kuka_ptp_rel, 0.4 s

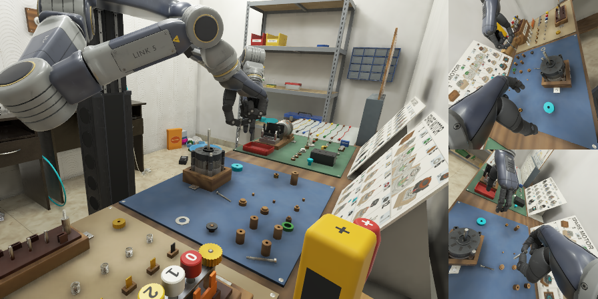R joints 37 62 -65 95 75 -76 -20, 494 -61 194, 2 5 -100, 40 92 5, 0, tips 18 37 106, 19 53 108, 6 44 69, -10 41 61, -22 40 55. L joints 66 62 -85 116 73 -69 -10, 410 140 153, 0 0 -100, -56 83 0, 86, tips 15 4 124, 24 -97 125, 7 -97 125, -10 -40 66, -21 -39 59. Torso joints 619. Base. Camera 764 -585 332, -49 82 -32, 85 53 6

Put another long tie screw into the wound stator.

R: PTP_REL {A1 -0.71, A2 -0.33, A3 -2.14, A4 16.25, A5 -4.14, A6 -1.36, A7 16.26}
R: GRIP(0.2)
